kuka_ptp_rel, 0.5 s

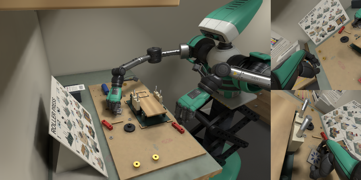R joints 95 25 -85 57 102 -55 -34, 683 -68 816, 0 0 -100, 51 86 0, 36, tips 15 11 113, 15 80 115, 6 44 74, -10 40 66, -21 39 59. L joints 147 78 -118 117 81 -70 41, 525 307 984, 0 0 -100, -100 0 0, 4, tips 15 -38 125, 24 -56 125, 6 -57 125, -10 -40 66, -21 -39 60. Torso joints 162. Base. Camera 898 768 1415, -31 -82 -47, -94 35 1

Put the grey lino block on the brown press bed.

R: PTP_REL {A1 -0.07, A2 0.15, A3 0.01, A4 0.26, A5 -0.06, A6 0.17, A7 0.09}
R: GRIP(15.9)
R: SET_thumb({thumb_x 0.8, thumb_y 6.8, thumb_z -3.2})
R: SET_index({index_x 1.1, index_y -7.5, index_z -4.4})
R: SET_middle({middle_x 0.0, middle_y 0.0, middle_z -4.6})
R: SET_ring({ring_x 0.1, ring_y -0.1, ring_z -4.8})
R: SET_little({little_x 0.8, little_y 1.0, little_z -4.5})
L: PTP_REL {A1 0.01, A2 0.04, A3 0.01, A4 -0.03, A5 0.03, A6 0.00, A7 -0.06}
